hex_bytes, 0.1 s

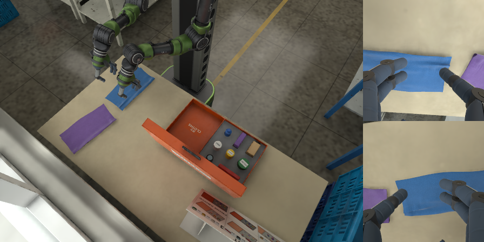R -375 1057 814, 5 100 -2, 62 -2 78, 49, tips 0 -34 145, 12 32 147, -12 32 147. L -251 1057 712, -3 100 5, -63 2 -78, 49, tips 0 34 146, 12 -33 146, -12 -33 147. Base. Camera 1964, 1 89 46, 100 -1 0

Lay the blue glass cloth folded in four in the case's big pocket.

7C884784E8008008009A38008008008008008008008008007EC7B984C8077DE8019B1800814800800800800800800800800800800
